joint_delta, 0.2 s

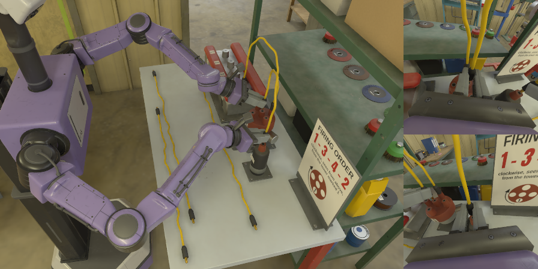R joints 73 44 111 95 25 52 30, 713 -138 195, 86 29 -41, 32 -95 0, 15. L joints 108 17 65 77 29 45 73, 750 16 204, 90 -21 -39, -23 -97 0, 15. Torso joints 730. Base. Camera 416 -791 935, 10 68 -73, 99 -14 1

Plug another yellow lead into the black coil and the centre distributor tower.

R499500500500499499500485 L499500499500498501501485 B500500500
